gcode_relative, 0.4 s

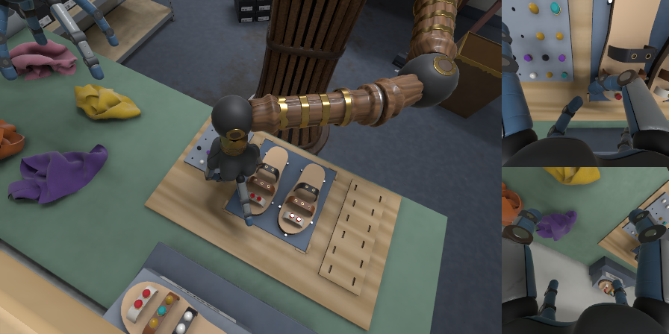R 555 -608 350, 28 1 -96, 47 87 14, 195, tips 0 -110 179, 109 0 179, 0 109 179, -109 0 179. L 678 -220 89, 0 0 -100, -42 91 0, 21, tips 0 20 163, 145 0 158, 0 -20 163, -146 0 158. Camera 945 -174 743, -42 0 -91, -13 99 6

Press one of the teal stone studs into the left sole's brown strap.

T2 G91 G1 X-26.1 Y-37.9 Z-15.0 A0.1 B-0.2 C-2.5 S21.9
